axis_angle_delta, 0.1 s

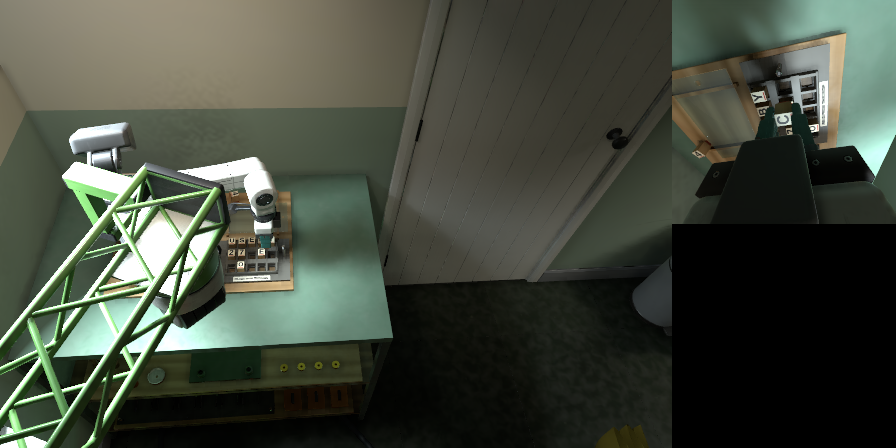R 709 23 107, 0 0 -100, -92 -38 0, 23. Base. Camera -30 -364 1266, 59 14 -79, 31 -95 6

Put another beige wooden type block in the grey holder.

position: 0.3 -1.1 -1.0; rotation: -0.34 -0.32 0.88 0.2; gripper: 0.0
base: 0.0 0.0 0.0
